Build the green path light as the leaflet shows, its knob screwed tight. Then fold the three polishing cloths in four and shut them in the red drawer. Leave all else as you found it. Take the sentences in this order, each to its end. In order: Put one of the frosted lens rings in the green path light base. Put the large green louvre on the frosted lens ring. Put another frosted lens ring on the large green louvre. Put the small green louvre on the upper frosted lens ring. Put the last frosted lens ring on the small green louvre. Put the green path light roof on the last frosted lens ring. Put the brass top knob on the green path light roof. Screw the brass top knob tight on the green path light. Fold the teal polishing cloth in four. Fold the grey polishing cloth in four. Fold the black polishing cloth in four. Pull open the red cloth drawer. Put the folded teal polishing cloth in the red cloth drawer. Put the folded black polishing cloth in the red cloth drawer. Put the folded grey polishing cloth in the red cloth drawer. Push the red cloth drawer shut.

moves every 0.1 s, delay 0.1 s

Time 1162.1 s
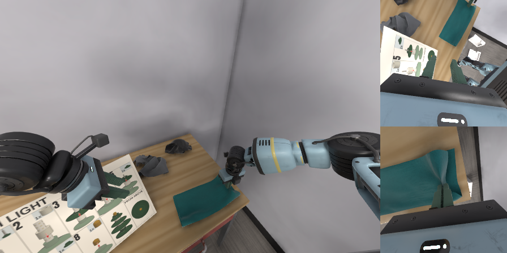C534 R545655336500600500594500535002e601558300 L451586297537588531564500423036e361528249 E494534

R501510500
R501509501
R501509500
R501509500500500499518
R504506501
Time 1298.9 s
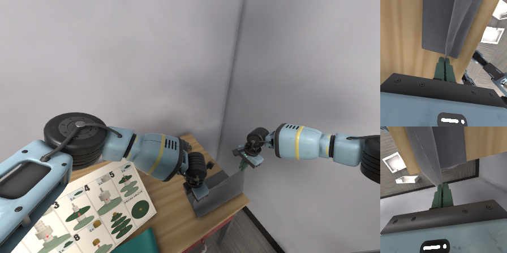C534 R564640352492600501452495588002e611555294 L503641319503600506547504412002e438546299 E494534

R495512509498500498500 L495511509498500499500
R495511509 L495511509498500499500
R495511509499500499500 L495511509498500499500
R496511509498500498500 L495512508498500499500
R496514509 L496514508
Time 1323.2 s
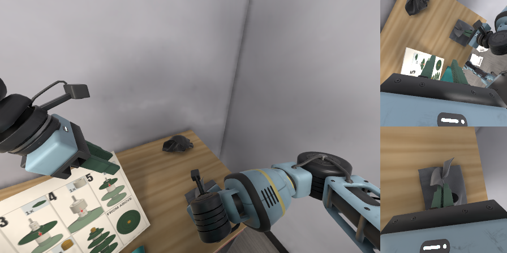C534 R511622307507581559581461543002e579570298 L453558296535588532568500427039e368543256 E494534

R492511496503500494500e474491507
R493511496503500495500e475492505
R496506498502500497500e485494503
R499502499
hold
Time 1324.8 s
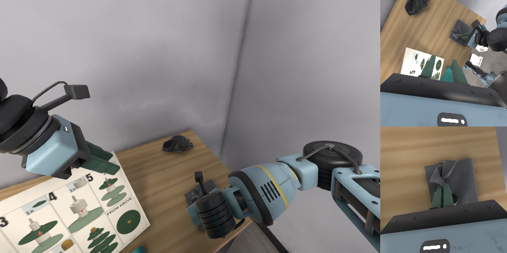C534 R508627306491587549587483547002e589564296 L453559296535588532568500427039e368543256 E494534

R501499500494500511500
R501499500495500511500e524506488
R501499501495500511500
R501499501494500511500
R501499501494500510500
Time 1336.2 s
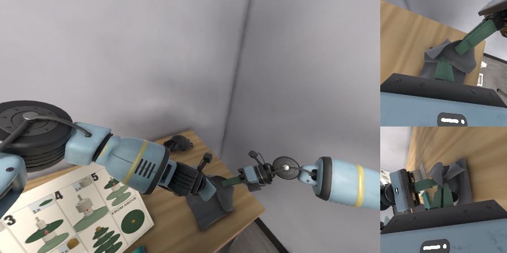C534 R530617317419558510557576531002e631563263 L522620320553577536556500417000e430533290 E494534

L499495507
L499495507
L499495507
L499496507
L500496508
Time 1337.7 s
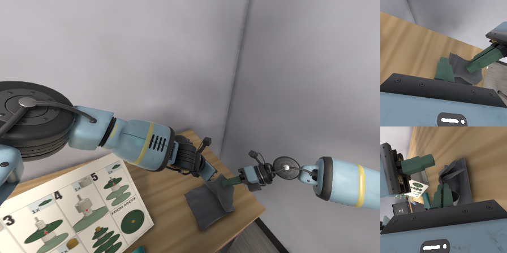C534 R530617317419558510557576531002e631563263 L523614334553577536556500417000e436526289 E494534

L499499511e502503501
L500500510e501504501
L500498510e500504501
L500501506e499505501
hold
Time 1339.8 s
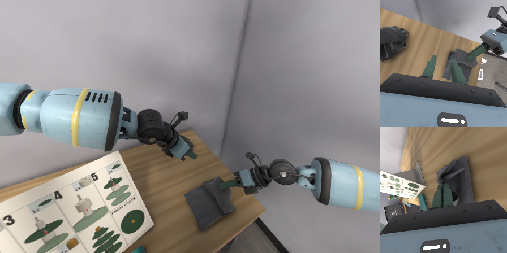C534 R526619315424563514564569534002e629562265 L498587333550580533554500416035e407515279 E494534

R492504495502500496500 L477481487498502502500
R492504496503500496500 L478480488498502503500
R492505496503500495500 L480483487497503505500
R492506496503500494500 L482485486497504506500
R492506496503500494500 L482485486497504505500
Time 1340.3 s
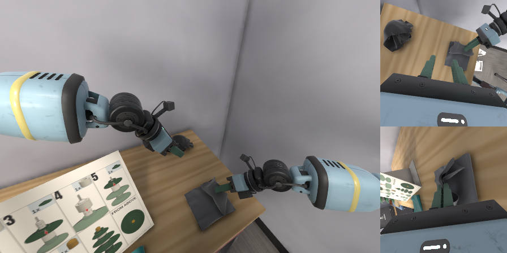C534 R522621312430569517570561538002e627561269 L486577325546585527550500413040e397511272 E494534

R492506496503500494500e492499510 L482485486496504505500
R491507496503500494500 L482485486496504506500
R492507496503500494500 L484486487497504506500
R493506496503500494500 L490492492498503504500
R493506496503500494500 L497497497
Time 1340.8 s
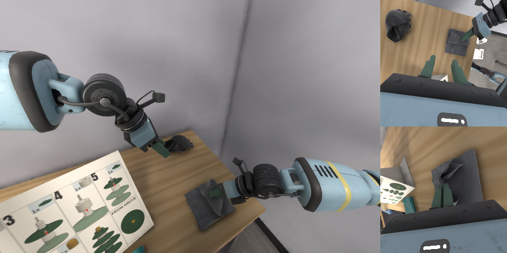C534 R517625310438576521576551541002e622562274 L478570319539590519543500410040e391509267 E494534

R493507496503500494500 L500500500
R494507497503500494500
R494506497504500494500
R493506496504500494500
R494506496503500493500
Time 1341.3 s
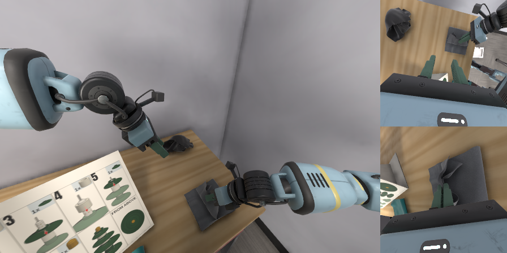C534 R514628308447581526581540544002e617566279 L478570319539590519543500410040e391509267 E494534

R494506497504500493500
R495506498504500492500
R495505497504500492500e485501512
R494505497504500492500
R495505497504500493500
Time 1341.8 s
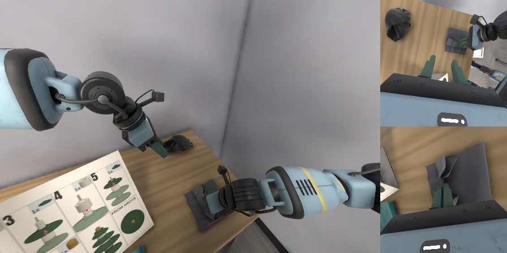C534 R511631307459585532585524546002e609568285 L478570319539590519543500410040e392509267 E494534

R497503498503500495500
hold
R500500500500500500500
hold
hold
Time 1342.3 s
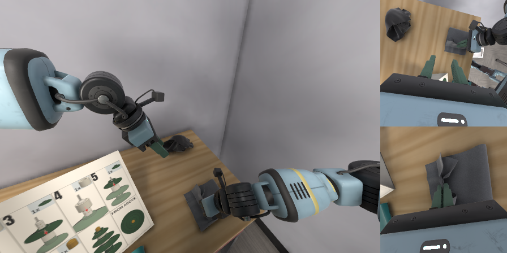C534 R510632306462586534586520547002e607569286 L478570319539590519543500410040e391509267 E494534

hold
R499501499502500496500
R497502499504500492500
R496502499505500491500
R497502499505500491500
R497502498505500491500
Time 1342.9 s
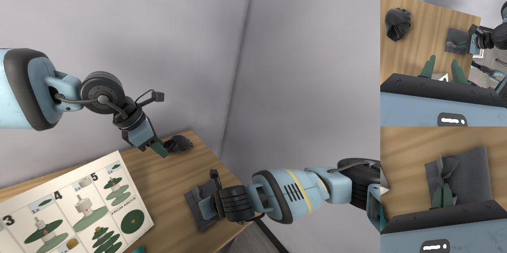C534 R509632306471587539588508547002e600569290 L478570319539590519543500410040e392509267 E494534

R497502499505500491500
R497502499505500490500e477498511
R497502498505500490500
R497502498505500491500
R497502499504500491500
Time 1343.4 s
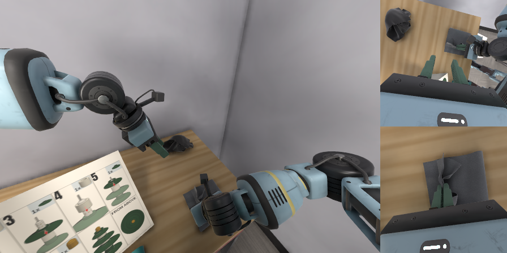C534 R507633305487587548587487547002e588570295 L478570319539590519543500410040e392509267 E494534

R497502499505501490500
R497502499506501489500
R497502498506500489500
R497502499505500489500e472498505
R498502499505500489500e470492506
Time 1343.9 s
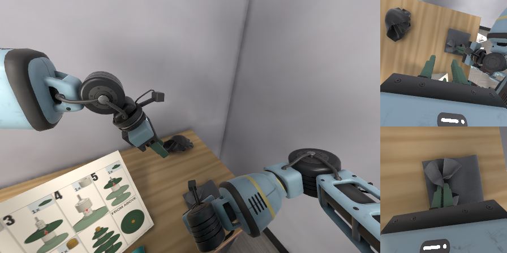C534 R506633304504582557583466544002e574570299 L478570319539590519543500410040e392509267 E494534

R498501499506500489500e467488506
R497501498506500489500e465486505
R497501498505500489500e464486503
R497501498505500489500e465487502
R498501499505500489500e467488500
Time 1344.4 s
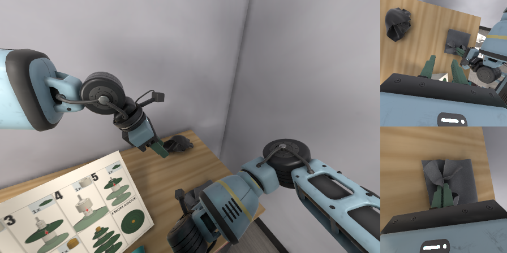C534 R505634304520573565573445540002e555563301 L478570319539590519543500410040e392509268 E494534

R499500500503500493500
hold
hold
hold
hold
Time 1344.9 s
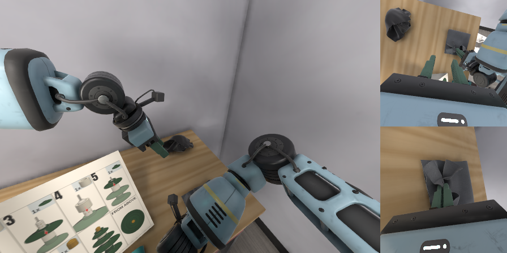C534 R504633304526569568568437537002e550561301 L478570319539590519543500410040e391509267 E494534

R500499500500500500510e497495500
R500499500500500500512e495492500
R499498500e496494500
R500498499e498497500
R498497498e495496500
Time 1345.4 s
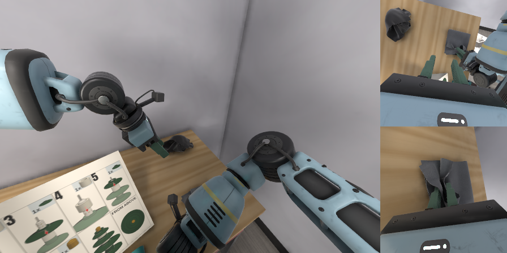C534 R504633303526569568568437537014e549559301 L478570319539590519543500410040e392509267 E494534

R496497497e491494499
R495498495e490493499
R495498495e489493498
R495499495e491497498
R494498495e494500499
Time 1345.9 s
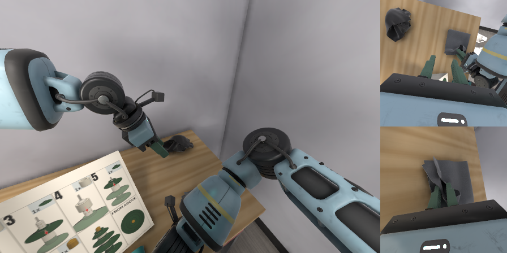C534 R502632301526568568568437537014e544556301 L478570319539590519543500410040e392509267 E494534

R494499495e494501499
R495498495
R495498495e492497498
R495498495499500501500e492493498
R496492498496501504500e500484501
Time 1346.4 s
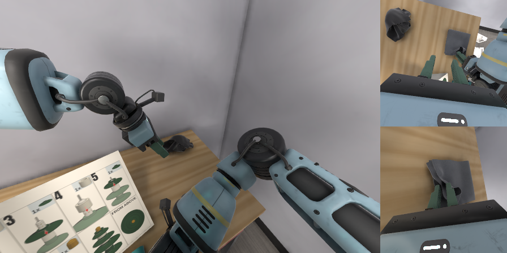C534 R499631299526569568568437537014e540554300 L478570319539590519543500410040e392509267 E494534

R498486499493502507500e514481505
R499483500491503509500e524484506
R499483500490503509500
R498483501490502509500
R498483501490502509500
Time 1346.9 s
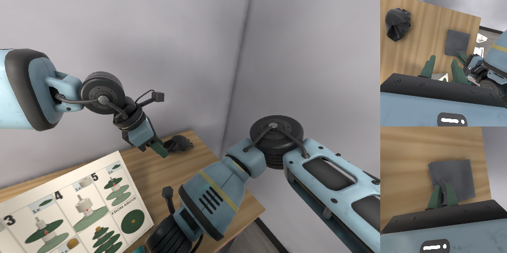C534 R498623298518581556578454542014e551546302 L478570319539590519543500410040e391509267 E494534

R498483500490502509500
R498484500491502508500
R499490500495501505500
hold
hold
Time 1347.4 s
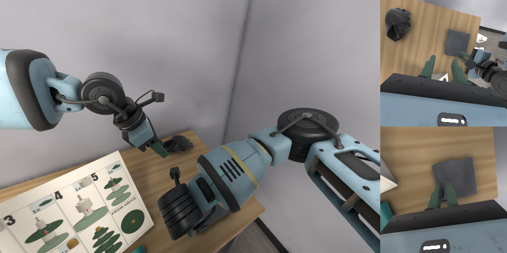C534 R497616298508590544584471545014e561544303 L478570319539590519543500410040e391509267 E494534

hold
R500500500
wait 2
R501502501498494499503
R502503503497487497505
R503503504497484496500
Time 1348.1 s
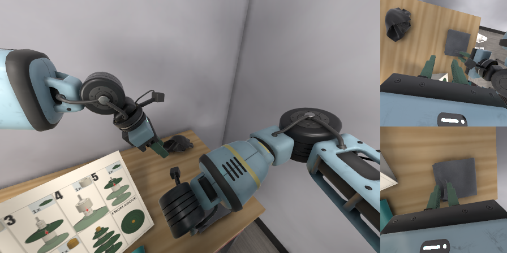C534 R498616299506590542579470554019e563543303 L478570319539590519543500410040e392509267 E494534

R503503503496484497500
R503503503496484497500
R503503503497484497505e510494499
R503503503497485497500
R503503503496485497500
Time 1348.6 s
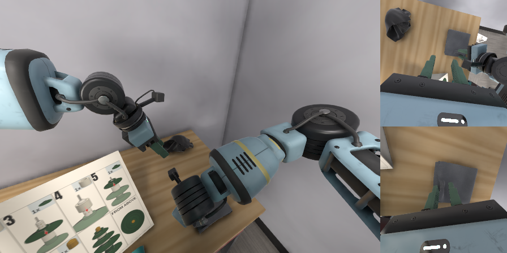C534 R499618300499593537557470577024e569541302 L478570319539590519543500410040e392509267 E494534

R503503503496484497500
R503503503497484497505
R503503503497485497500
R502503503496485497500
R503503503496484497500
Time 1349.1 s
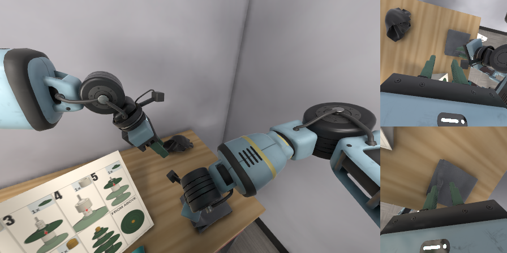C534 R501619302494595529530474592029e575540301 L478570319539590519543500410040e392509267 E494534

R504503503497484497505e506495498
R504503503497484497500
R503503503496484497500
R503504502496485497500
R503503502497485497505
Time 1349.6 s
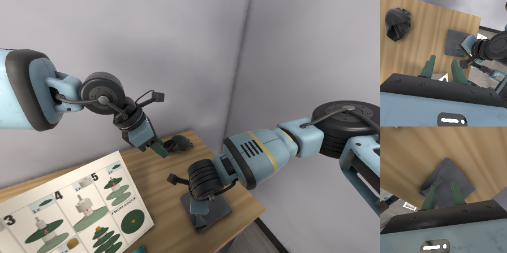C534 R503622303492598521500479598034e578539301 L478570319539590519543500410040e392509267 E494534

R504503503497484497500
R504503503497484496500
R504503503497484496500
R503502503496484497505
R504502502496484497500e501497499
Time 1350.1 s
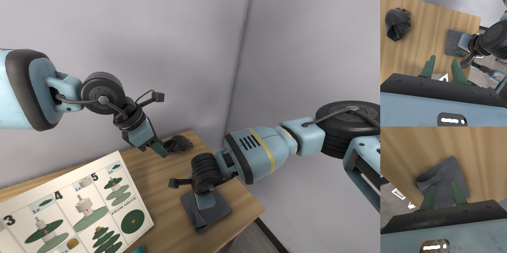C534 R505623305493599512469486594044e580538300 L478570319539590519543500410040e392509267 E494534

R504503502497484497500
R504503503497485497500
R504504503496485497505
R504503503496484497500
R504503502497484497503
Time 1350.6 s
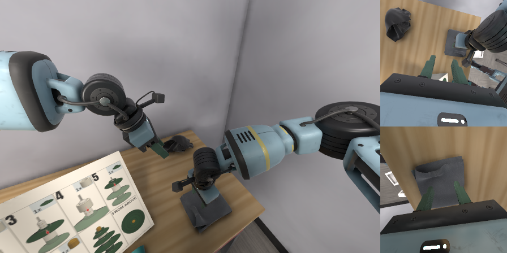C534 R507625307496600504442495581049e580539300 L478571319539590519543500410040e392509268 E494534

R504503502497484497500
R504504503497485497500
R503508502498491498500
R501513501
R500516500
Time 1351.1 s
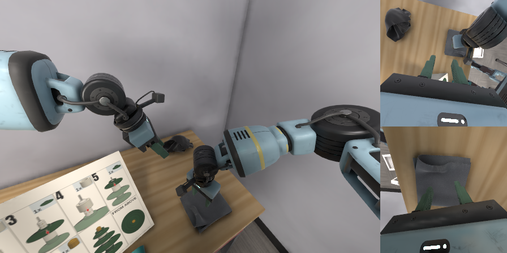C534 R508629308500600499427500568052e579542301 L478571319539590519543500410040e392509268 E494534

R500515500
R500509500
hold
hold
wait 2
R500501500
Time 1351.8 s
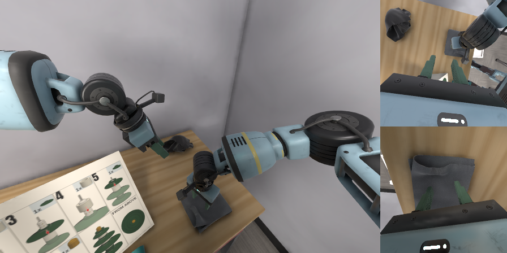C534 R508633308500600500427500568052e578545301 L478571319539590519543500410040e392509268 E494534

R500502500
R500503500
R500502500
R500502500
R500502500
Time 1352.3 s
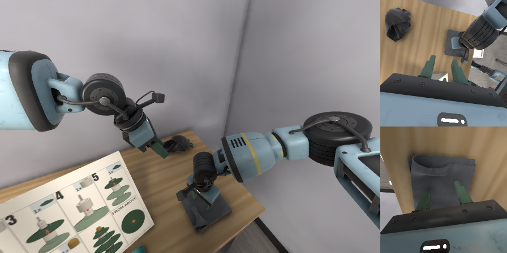C534 R508635308500600500427500568052e578545301 L478571319539590519543500410040e392509268 E494534

R500502500
R500502500e497498501
R500502500
R500502500
R500502500
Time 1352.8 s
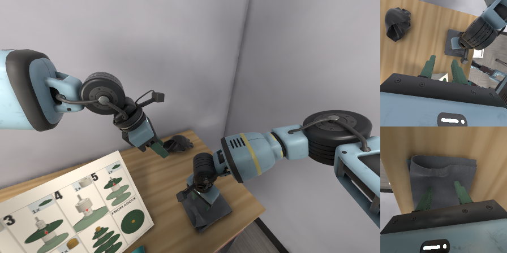C534 R508635307500600500427500568052e577544301 L478570319539590519543500410040e392509267 E494534

R500503500500500499500
R500502500
R500502500
R500502500
R500502500
